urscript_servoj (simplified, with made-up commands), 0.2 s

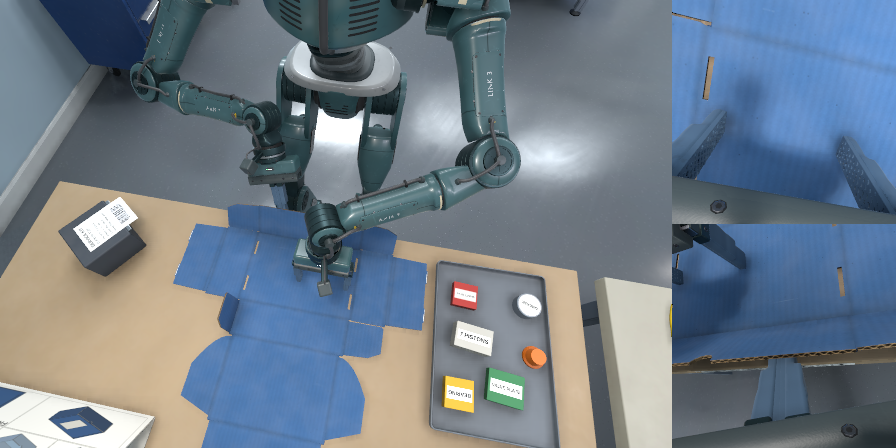R joints 21 37 -68 129 3 -75 72, 358 -64 50, 59 25 -77, 15 -97 -20, 0. L joints 60 20 -84 84 52 -78 65, 497 57 16, 21 0 -98, 0 -100 0, 96. Torso joints 418. Base. Camera 688 119 757, -41 -7 -91, -18 98 1
right: servoj([0.3702, 0.6531, -1.1814, 2.2514, 0.0440, -1.3058, 1.2534])
right: rq_move(255)
left: servoj([1.0476, 0.3483, -1.4614, 1.4602, 0.9018, -1.3557, 1.1431])
left: rq_move(33)
set_torso([0.418])
set_base([0.000, 0.000, 0.0000])

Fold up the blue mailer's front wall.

right: servoj([0.4413, 0.6338, -1.1384, 2.1979, 0.1380, -1.2953, 1.2119])
right: rq_move(253)
left: servoj([1.0308, 0.3395, -1.4739, 1.4309, 0.8935, -1.3313, 1.1326])
left: rq_move(34)
set_torso([0.416])
